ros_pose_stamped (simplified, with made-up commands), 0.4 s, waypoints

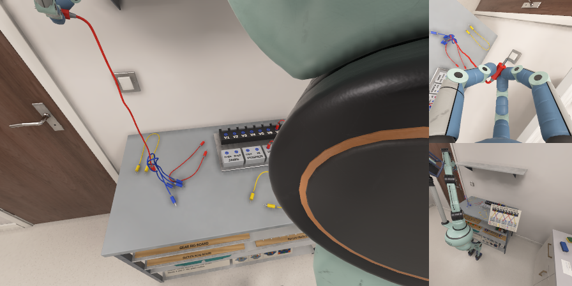R 401 395 1462, 42 37 -83, 86 12 49, 6, tips 0 -15 147, 5 7 144, -6 7 144. Base. Camera 52 202 1523, 67 -7 -74, -10 -99 0
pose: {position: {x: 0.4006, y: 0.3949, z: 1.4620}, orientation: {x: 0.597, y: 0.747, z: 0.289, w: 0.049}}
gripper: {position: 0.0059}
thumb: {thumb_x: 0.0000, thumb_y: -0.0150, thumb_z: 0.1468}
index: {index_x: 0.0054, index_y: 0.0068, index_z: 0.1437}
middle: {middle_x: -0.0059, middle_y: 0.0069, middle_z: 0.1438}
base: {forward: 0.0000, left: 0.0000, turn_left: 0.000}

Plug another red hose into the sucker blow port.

pose: {position: {x: 0.3995, y: 0.3948, z: 1.4609}, orientation: {x: 0.597, y: 0.747, z: 0.289, w: 0.050}}
gripper: {position: 0.0000}
thumb: {thumb_x: 0.0000, thumb_y: 0.0025, thumb_z: 0.1379}
index: {index_x: -0.0086, index_y: -0.0050, index_z: 0.1336}
middle: {middle_x: 0.0070, middle_y: -0.0044, middle_z: 0.1336}
base: {forward: 0.0000, left: 0.0001, turn_left: 0.000}
